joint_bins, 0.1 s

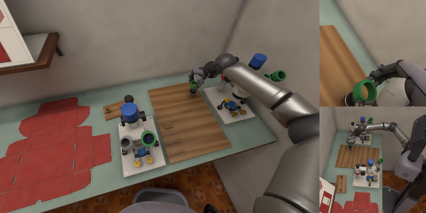R joints 91 46 89 84 -94 -53 9, 612 -125 124, 0 0 -100, 86 51 0, 30, tips 13 17 105, 20 61 105, 5 59 105, -9 37 47. Torso joints 726. Base. Camera 124 5 589, 59 5 -81, 8 -100 0

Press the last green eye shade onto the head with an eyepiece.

127 126 124 126 122 129 138 50 128 128 128 128 128 128 128 128 128 128 128 128 128 128 128 128
